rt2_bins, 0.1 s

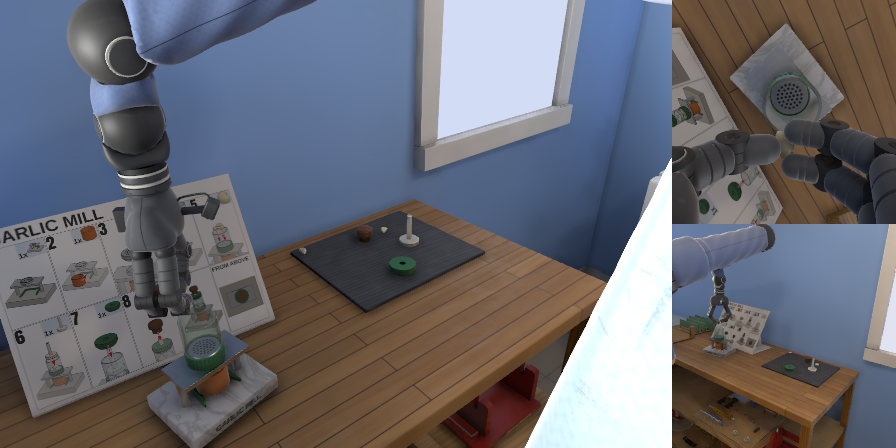R 628 328 189, -1 -1 -100, -94 34 0, 1, tips 0 -14 158, 15 9 160, -15 9 160. Base. Camera 22 327 583, 82 -34 -45, -41 -91 -5

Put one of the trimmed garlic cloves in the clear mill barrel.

0 128 129 128 128 128 128 254 128 128 128 128 128 128 128 128 128 128 128 128
